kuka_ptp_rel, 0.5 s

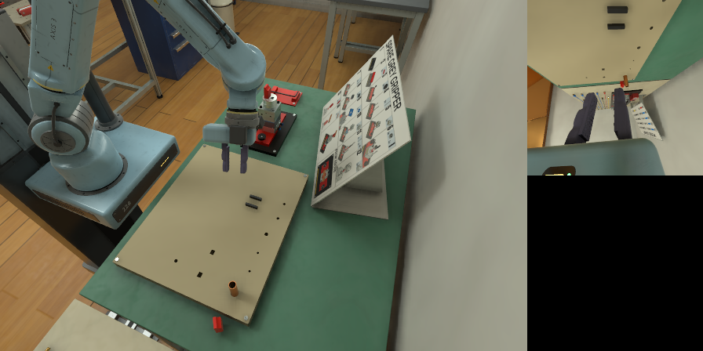R joints -36 24 -21 114 -47 56 100, 503 51 141, 14 -50 -85, 97 25 1, 27. Torso joints 522. Base. Camera 712 -303 602, -26 58 -77, 92 38 -2

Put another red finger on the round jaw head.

PTP_REL {A1 19.95, A2 4.84, A3 -0.33, A4 -8.44, A5 19.05, A6 2.47, A7 -7.52}
